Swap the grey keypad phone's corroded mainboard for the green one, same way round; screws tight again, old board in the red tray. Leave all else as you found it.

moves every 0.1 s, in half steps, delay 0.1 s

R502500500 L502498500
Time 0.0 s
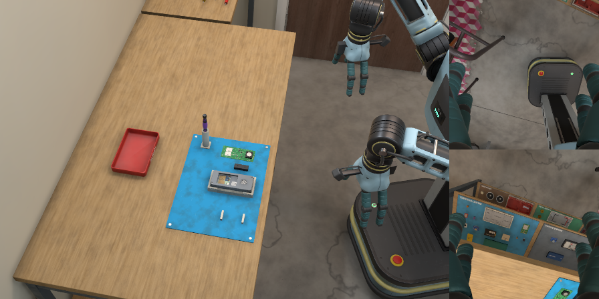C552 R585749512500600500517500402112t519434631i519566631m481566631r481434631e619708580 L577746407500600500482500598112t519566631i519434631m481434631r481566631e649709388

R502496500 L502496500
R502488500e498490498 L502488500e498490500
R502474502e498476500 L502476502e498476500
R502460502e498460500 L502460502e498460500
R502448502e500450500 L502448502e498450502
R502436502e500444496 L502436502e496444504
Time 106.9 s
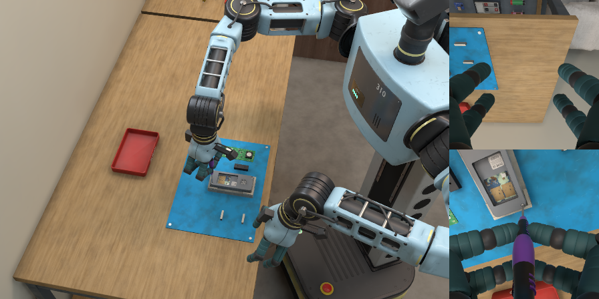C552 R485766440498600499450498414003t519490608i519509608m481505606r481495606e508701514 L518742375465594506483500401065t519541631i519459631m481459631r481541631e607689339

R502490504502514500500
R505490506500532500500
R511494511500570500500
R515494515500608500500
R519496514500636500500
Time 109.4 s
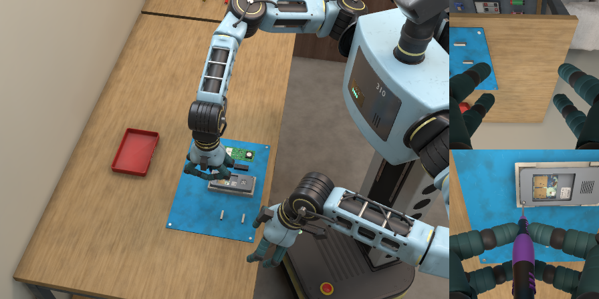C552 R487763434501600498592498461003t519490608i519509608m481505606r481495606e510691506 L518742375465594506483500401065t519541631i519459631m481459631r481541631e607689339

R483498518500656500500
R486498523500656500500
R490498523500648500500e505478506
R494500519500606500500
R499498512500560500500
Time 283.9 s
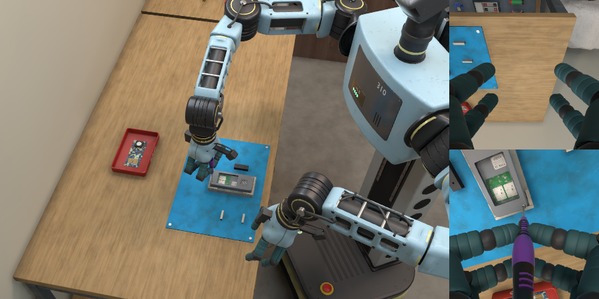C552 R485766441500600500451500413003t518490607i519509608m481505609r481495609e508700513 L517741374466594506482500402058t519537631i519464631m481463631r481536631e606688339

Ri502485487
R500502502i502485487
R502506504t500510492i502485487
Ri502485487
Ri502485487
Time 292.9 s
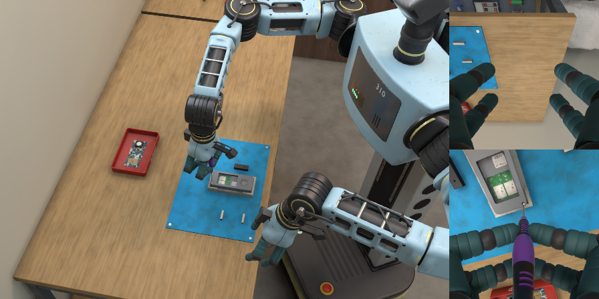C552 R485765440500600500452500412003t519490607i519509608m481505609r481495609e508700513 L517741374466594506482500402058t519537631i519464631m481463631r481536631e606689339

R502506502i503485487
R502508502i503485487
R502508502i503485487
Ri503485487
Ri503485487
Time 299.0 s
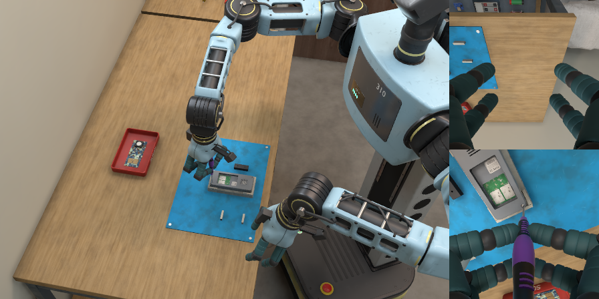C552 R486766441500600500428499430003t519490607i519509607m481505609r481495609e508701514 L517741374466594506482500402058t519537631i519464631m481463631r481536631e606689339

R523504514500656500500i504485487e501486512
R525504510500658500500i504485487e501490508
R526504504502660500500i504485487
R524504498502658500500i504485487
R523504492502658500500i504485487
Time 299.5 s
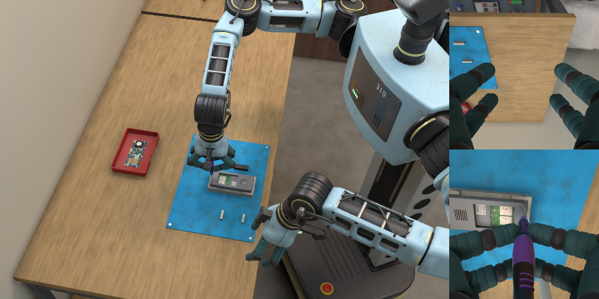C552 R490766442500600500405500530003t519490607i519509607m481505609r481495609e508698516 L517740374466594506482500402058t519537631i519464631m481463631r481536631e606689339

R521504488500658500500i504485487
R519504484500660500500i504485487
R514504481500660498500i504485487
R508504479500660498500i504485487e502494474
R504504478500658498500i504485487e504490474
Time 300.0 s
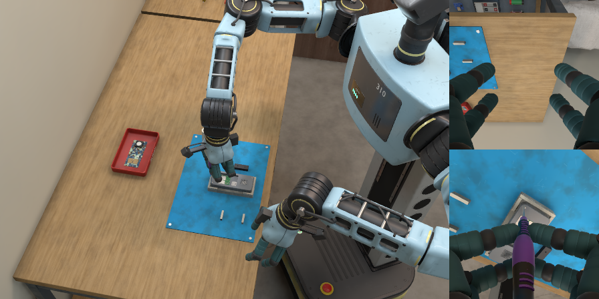C552 R493766439500600500484500599003t519490607i519509607m481505609r481495609e508697513 L517740374466594506482500402058t519537631i519464631m481463631r481536631e606689339

R498504478500658500500i504485487
R492504481500658500500i504485487
R486504483500660500500i504485487
R483504485500658498500i504485487
R481504490500658498500i504485487
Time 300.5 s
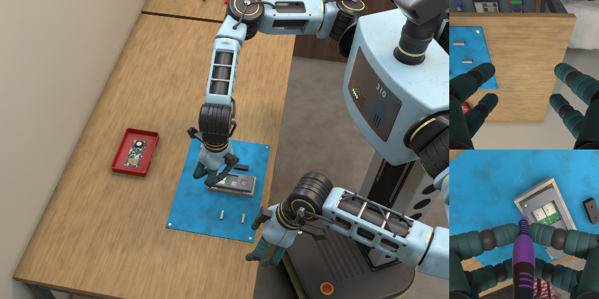C552 R492766434500600500580500560003t519490607i519509608m481505609r481495609e509696508 L517741374466594506482500402058t519537631i519464631m481463631r481536631e606689339

R477502494500658500500i504485486
R478498500500658502500i504485486
R478498506500658502500i504485486
R479498512500658500500i504485486
R481500516498658500500i504485486e500488500
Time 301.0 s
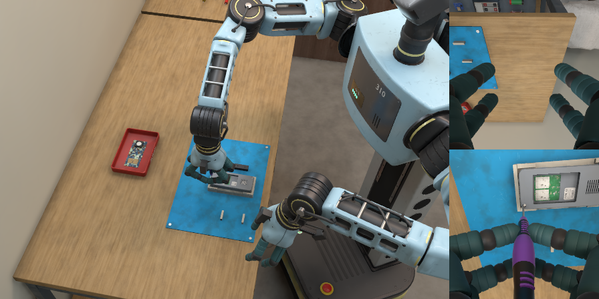C552 R487766434500600500590500456003t519490607i519509608m481505609r481495609e509695506 L517741374466594506482500402058t519537631i519464631m481463631r481536631e606689339

R484500520498658500500i504485486e500484504
R490500523500658500500i504485486
R494498521500630500500i504485486
R497498514500584500500i504485486
Ri504485486
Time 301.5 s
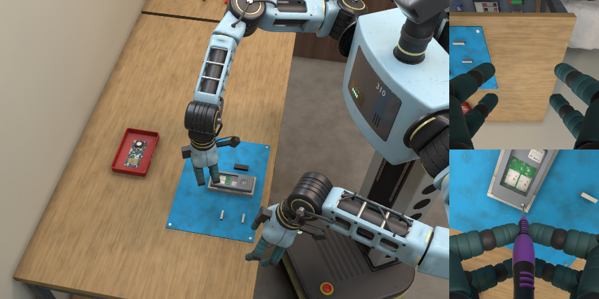C552 R484766437499600500514500401003t519490607i519509608m481505609r481495609e510692508 L517741374466594506482500402058t519537631i519464631m481463631r481536631e606689339

Ri504485486
Ri504485486
Ri504485486
Ri504485486
R502492502i504485486
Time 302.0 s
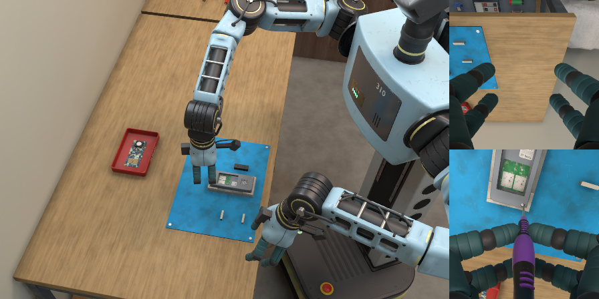C552 R484766437499600500508500400003t519490607i519509608m481505609r481495609e510692508 L517741374466594506482500402058t519537631i519464631m481463631r481536631e606689339

R502486502i504485486
R502484500500488500500i505485486
R502488498500470500500i505485486
R505492491500430500500i505485486
R509496487500392500500i505485486
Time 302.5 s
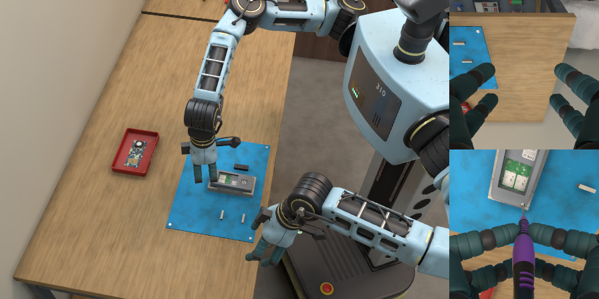C552 R484764437499600500523500403003t519490607i519509608m481505609r481495609e510691508 L517741374466594506482500402058t519537631i519464631m481463631r481536631e606689339

R513496485500362500500i505485486
R517496486500350500500i505485486
R521496488500348500500i505485486
R523496492500346500500i505485486
R526496496500346500500i505485486
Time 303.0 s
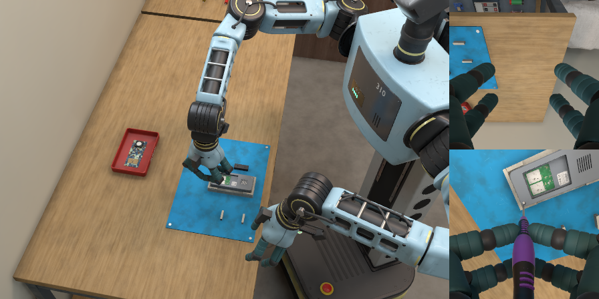C552 R487764434500600500594500466003t519490607i519509608m481505609r481495609e510694506 L517741374466594506482500402058t519537631i519464631m481463631r481536631e606689339

R524496502500346500500i505485486
R523496508498346500500i505485486
R521496514500346500500i505485486
R520496518500346500500i505485486e497502516
R518498520500346500500i505485486e498502518
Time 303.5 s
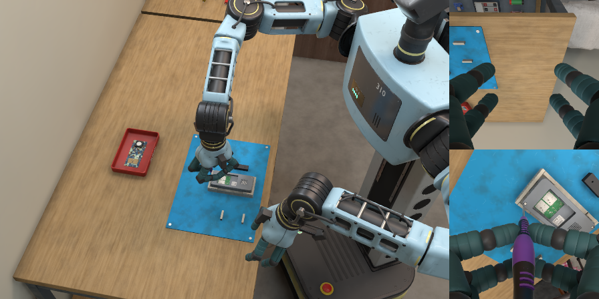C552 R492763435500600500575500567003t519490607i519509608m481505609r481495609e509695509 L517741374466594506482500402058t519537631i519464631m481463631r481536631e606689339

R512498523500346500500i505485486e498502520
R508500525500346498500t499510493i505485486
R502500526500346498500i505485486
R498500526500346498500i505485486
R494498525500346500500t500510492i505485486
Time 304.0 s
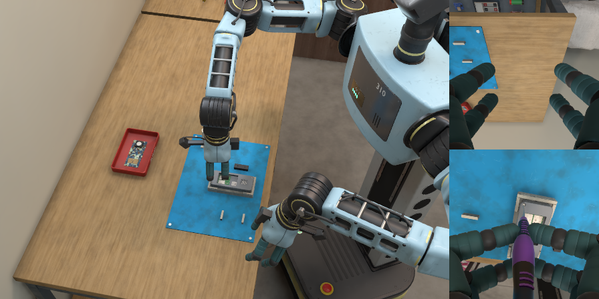C552 R493763439501600500477500597003t518490607i519509608m481505609r481495609e508696513 L517741374466594506482500402058t519537631i519464631m481463631r481536631e606689339

R488498523500346500500i505485486
R484498520500346500500i505485486
R481500516498346500500i505485486
R479500512498346500500i505485486e501502506
R476500506498346500500i505485486
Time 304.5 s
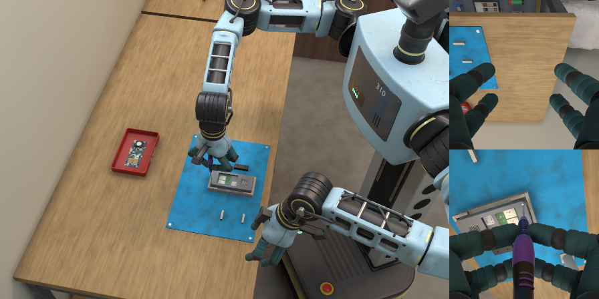C552 R490763443500600500404500527003t518490607i519509608m481505609r481495609e508698517 L517741374466594506482500402058t519537631i519464631m481463631r481536631e606689339

R478498500500346500500i505485486
R479498494500346500500i505485486
R481498490500346500500i505485486
R483498489500354502500i505485486
R489498491500392502500i505485486
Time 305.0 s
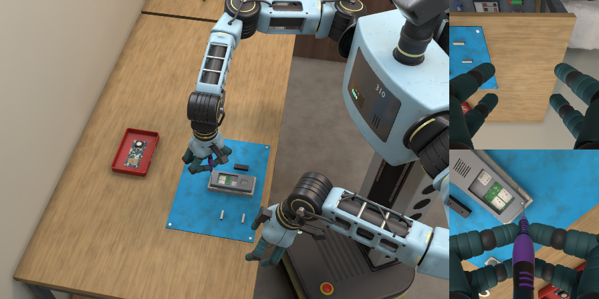C552 R485763441500600500430500429003t518490607i519509608m481505609r481495609e508700514 L517741374466594506482500402058t519537631i519464631m481463631r481536631e606690339

R496500496i505485486
Ri505485486
Ri505485486
R502500502498498500500i505485486
Ri505485486
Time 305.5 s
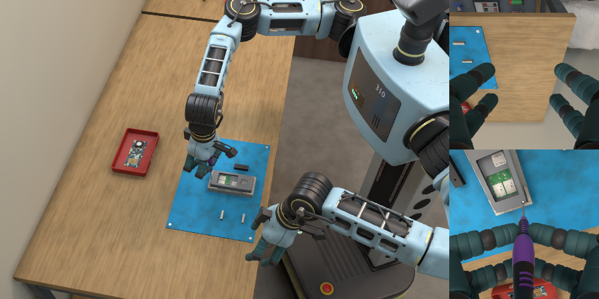C552 R484763440499600500451500413003t518490607i519509608m481505609r481495609e508700513 L517741374466594506482500402058t519537631i519464631m481463631r481536631e606690339

Ri505485486
R500498502i505485486
Ri505485486
R502500502i505485486
R504506502i505485486
R506510503i505485486
R504510504i505485486
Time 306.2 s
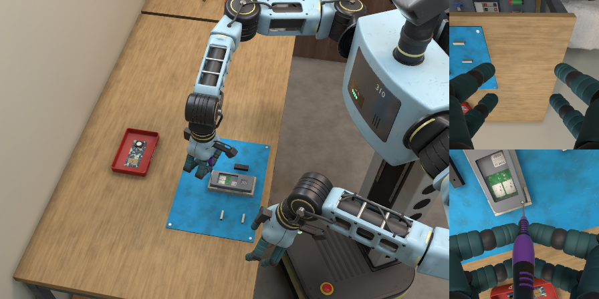C552 R485764440499600500451499413003t518490607i519509608m481505609r481495609e508701514 L517741374466594506482500402058t519537631i519464631m481463631r481536631e606690339

R502508504i505485486
R502506502i505485486
R502506502i505485486
R502508502i505485486
Ri505485486
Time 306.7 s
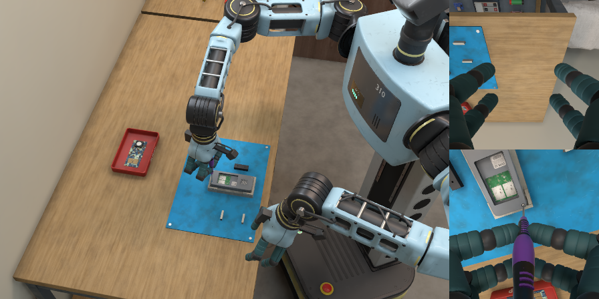C552 R485766440499600500451499413003t518490607i519509608m481505609r481495609e508701514 L517741374466594506482500402058t519537631i519464631m481463631r481536631e606690339

R502506504i505485486
Ri505485487
Ri505485487
Ri505485487
Ri505485487
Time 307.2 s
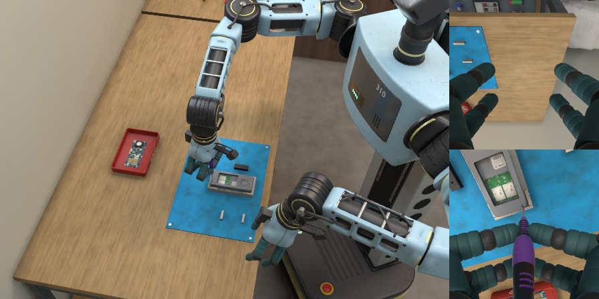C552 R485766440499600499451499413003t518490607i519509608m481505609r481495609e508702514 L517741374466594506482500402058t519537631i519464631m481463631r481536631e606689339

Ri505485486
Ri505485486
Ri505485487
Ri505485487
Ri505485487
Ri505485487
R505504506502530500500i505485487
R509504511502576500500i505485487
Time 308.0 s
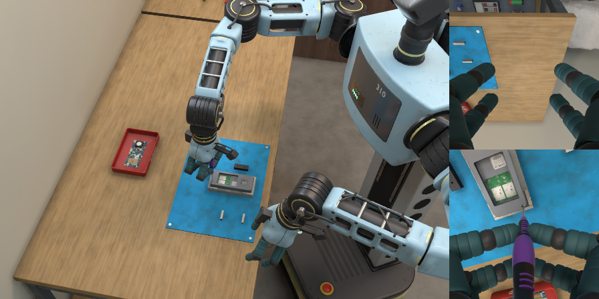C552 R485766440499600499451499413003t518490607i519509607m481505609r481495609e508702514 L517741374466594506482500402058t519537631i519464631m481463631r481536631e606690339

R513504515502620500500i505485487e501492512
R520504516500646500500i505485487e499492512
R523504514500656500500i505485487e499492508
R525504508500658500500i505485487e501490510
R524504504500660500500i505485487
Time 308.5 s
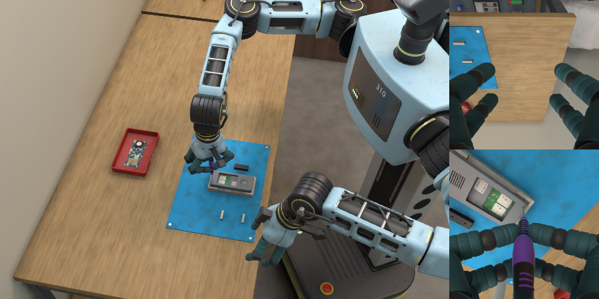C552 R488766443500600500402500478003t518490607i519509607m481505609r481495609e508700516 L517740374465594506482500402058t519537631i519464631m481463631r481536631e606689339

R526504498502660500500i505485487
R523504492502660500500i505485487
R521504488502658500500i505485486
R517504484500658500500i505485486
R512504481500658500500i505485487
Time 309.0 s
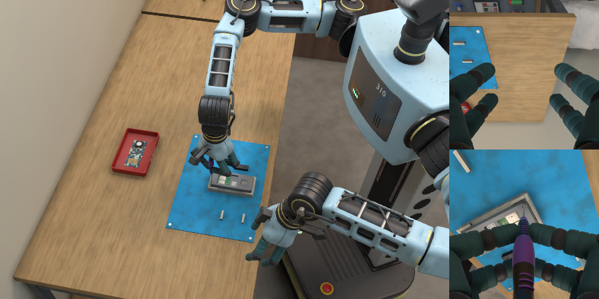C552 R492766441500600500436499577003t518490607i519509607m481505609r481495609e508699515 L517741374466594506482500402058t519537631i519464631m481463631r481536631e606689339

R508504479500660498500i505485487
R504504478500660498500i505485487e501496470
R498504478500660498500i505485486e504492474
R492504479500658500500i505485486
R486504483500658500500i505485487
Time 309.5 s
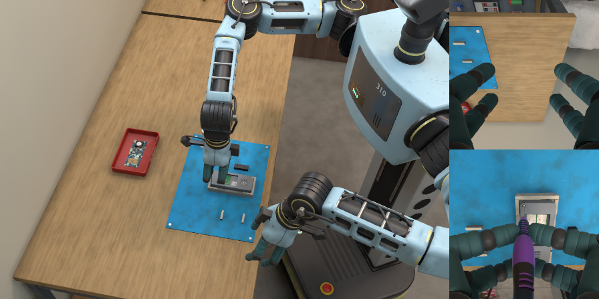C552 R493766436500600500540500592003t518490607i519509607m481505609r481495609e509697510 L517741374466594506482500402058t519537631i519464631m481463631r481536631e606689339

R483504485500658500500i505485487
R479504492500658500500i505485487
R478504496500658500500i505485486
R478504500500658500500i505485486
R476504506498660500500i505485487
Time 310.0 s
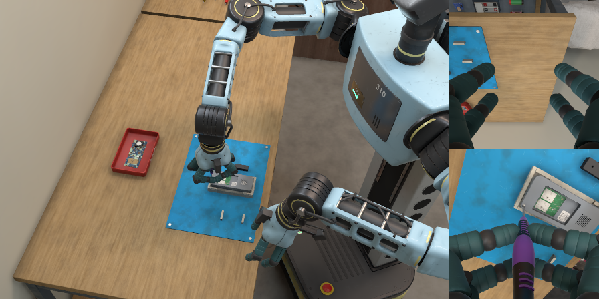C552 R489766434500600500600500507003t518490607i519509607m481505609r481495609e509696507 L517741374466594506482500402058t519537631i519464631m481463631r481536631e606689339

R479504512498660500500i505485487
R481504516498660500500i505485487
R484504520500658500500i505485486
R488504523500658500500i505485486e501484512
R492504521500628500500i505485487
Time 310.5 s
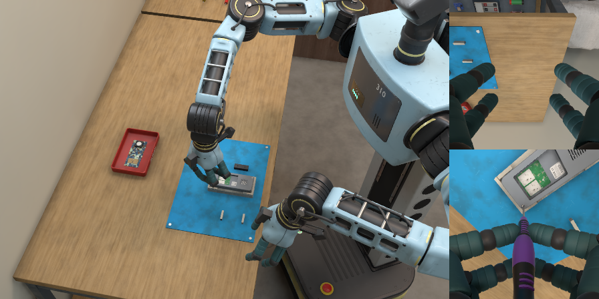C552 R485766436500600500552500414003t518490607i519509607m481505609r481495609e509695508 L517740374466594506482500402058t519537631i519464631m481463631r481536631e606689339

R495504514498582500500i505485487
Ri505485486
Ri505485486
Ri505485487
Ri505485487
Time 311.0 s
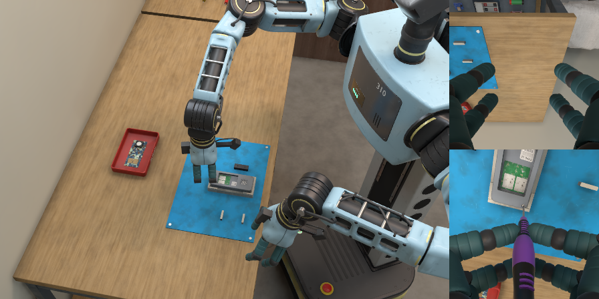C552 R484766438500600499508499400003t518490607i519509607m481505609r481495609e509693509 L517741374465594506482500402058t519537631i519464631m481463631r481536631e606689339

Ri505485486
Ri505485486
Ri505485486
R502498502i505485487
R502490502500498502500i505485487
R502488500500488502500i505485486
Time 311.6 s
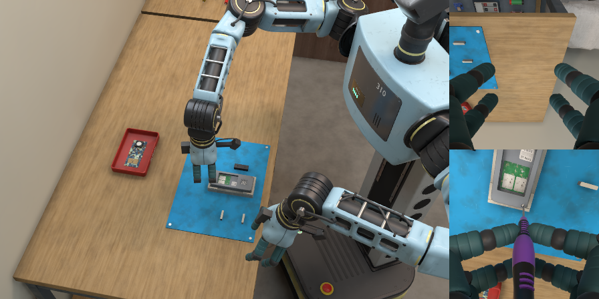C552 R484766438500600499508499400003t518490607i519509608m481505609r481495609e509693509 L517741374466594506482500402058t519537631i519464631m481463631r481536631e606689339

R502490498500470500500i505485486
R505492493500432500500i505485486
R509494487500394500500i505485486
R513496485500366500500i505485486
R515496485500352500500i505485486
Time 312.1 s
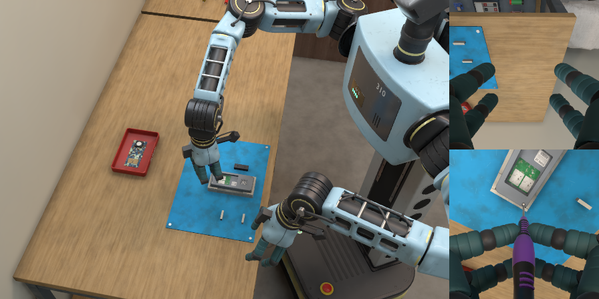C552 R485764436500600499554500416003t518490607i519509608m481505609r481495609e509694508 L517741374466594506482500402058t519537631i519464631m481463631r481536631e606689339

R519498488500348500500i505485486
R521496492498346500500i505485486
R524496496498346500500i505485486
R524496502500346500500i505485486
R525496508500346500500i505485486
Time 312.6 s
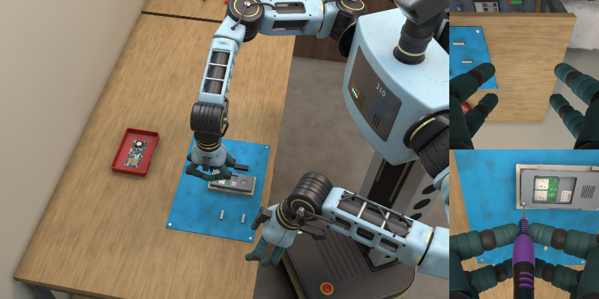C552 R489763434500600499600500506003t518490607i519509608m481505609r481495609e509696507 L517741374466594506482500402058t519537631i519464631m481463631r481536631e606689339

R523496512500346500500i505485486
R520496516498346500500i505485486e497500516
R518498520500346500500i505485486
R512498523500346500500i505485486
R508500525500346500500i505485486
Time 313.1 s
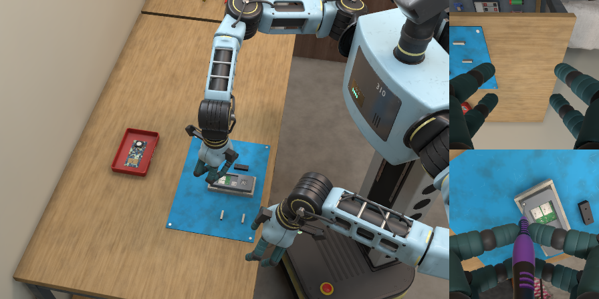C552 R493763436500600500542500591003t518490607i519509608m481505609r481495609e509696511 L517741374466594506482500402058t519537631i519464631m481463631r481536631e606689339

R504500526500346498500i505485486
R498500526500346498500i505484486
R494498525500346498500i505484486
R488498523500346500500i505485486
R486498519498346500500i505485486
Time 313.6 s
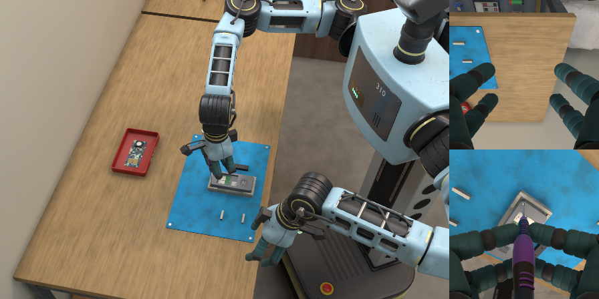C552 R492763441501600501441500580003t518490607i519509608m481505609r481495609e508698515 L517741374466594506482500402058t519537631i519464631m481463631r481536631e606689339

R481500516498346500500i505485486e499506508
R479500512500346500500i505484486e500502504
R478500506500346500500i505484486
R478500502500346500500i505485486
R480498496500346500500i505485486
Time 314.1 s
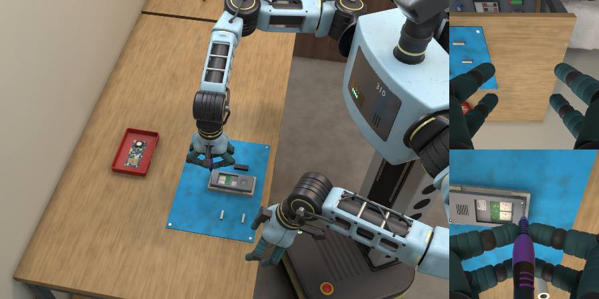C552 R488763443500600501401500487003t518490607i519509608m481505609r481495609e508699516 L517741374466594506482500402058t519537631i519464631m481463631r481536631e606689339

R481498492498346500500i505484486
R483498487498350500500i505484486
R487498491500388500500i505484486
R493500495500434500500i505485486
Ri505485486
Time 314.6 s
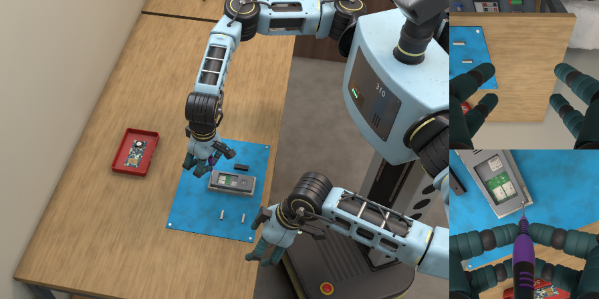C552 R484763441500600500448500414003t518490607i519509608m481505609r481495609e508701514 L517741374466594506482500402058t519537631i519464631m481463631r481536631e606689339

Ri505484486
Ri505484486
Ri505484486
R502500502i505484486
R504504502500500502500i505484486
R504508502i505484486
R504510504i505484486
